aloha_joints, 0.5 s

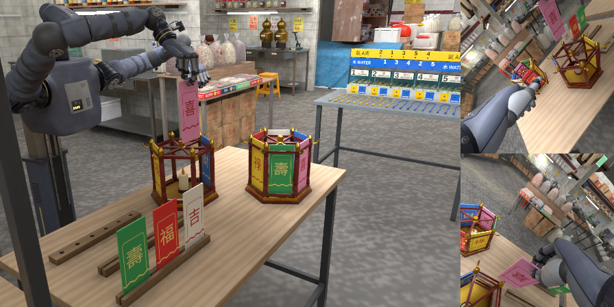R joints 126 17 -104 73 87 -81 67, 641 -73 459, 6 -1 -100, 98 -21 6, 0, tips 15 40 124, 23 54 125, 6 53 125, -10 42 56, -22 41 51. L joints 141 82 -118 116 103 -70 3, 455 333 352, 0 0 -100, -86 51 0, 0, tips 64 -96 80, 22 -63 93, 5 -64 98, -12 -60 93, -30 -54 80. Torso joints 728. Base. Camera 1205 -1152 652, -34 87 -34, 93 36 -1
[2.453, 1.430, -2.063, 2.017, 1.803, -1.219, 0.060, 0.00, 0.064, -0.096, 0.080, 0.022, -0.063, 0.093, 0.005, -0.064, 0.098, -0.012, -0.060, 0.093, -0.030, -0.054, 0.080, 2.208, 0.293, -1.823, 1.277, 1.517, -1.412, 1.167, 0.00, 0.015, 0.040, 0.124, 0.023, 0.054, 0.125, 0.006, 0.053, 0.125, -0.010, 0.042, 0.056, -0.022, 0.041, 0.051, 0.728, 0.000, 0.000, 0.000]

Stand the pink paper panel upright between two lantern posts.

[2.454, 1.427, -2.062, 2.019, 1.804, -1.220, 0.065, 0.00, 0.064, -0.096, 0.080, 0.022, -0.063, 0.093, 0.005, -0.064, 0.098, -0.012, -0.059, 0.093, -0.030, -0.054, 0.080, 2.166, 0.122, -1.822, 1.141, 1.506, -1.401, 1.212, 0.00, 0.016, 0.055, 0.119, 0.022, 0.046, 0.122, 0.005, 0.046, 0.121, -0.010, 0.042, 0.056, -0.022, 0.042, 0.051, 0.727, 0.000, 0.000, 0.000]
